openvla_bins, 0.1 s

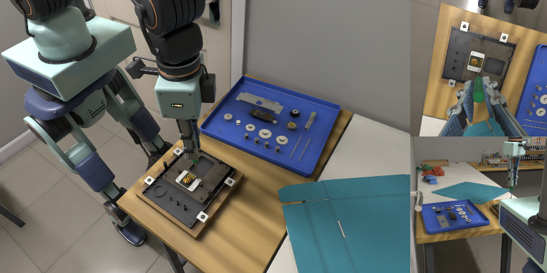R -25 19 543, 7 66 75, 11 -75 65, 16. Base. Camera 585, -6 -65 -75

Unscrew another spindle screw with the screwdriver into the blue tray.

128 128 128 128 128 128 0 128 128 128
